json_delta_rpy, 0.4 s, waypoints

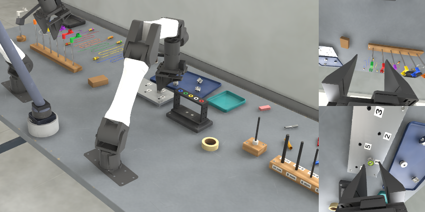R 460 -64 46, 4 0 -100, 84 53 4, 37. L 215 317 189, 32 -1 -95, 1 100 -1, 75. Camera -579 -1245 885, 57 65 -51, 76 -65 3

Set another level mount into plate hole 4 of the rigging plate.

{"right": {"position": {"x": 13.5, "y": 7.9, "z": 46.7}, "rotation": {"roll": 5.2, "pitch": -10.0, "yaw": 17.9}}, "left": {"position": {"x": 0.0, "y": -0.1, "z": -0.2}, "rotation": {"roll": 0.0, "pitch": 0.1, "yaw": 0.0}}}
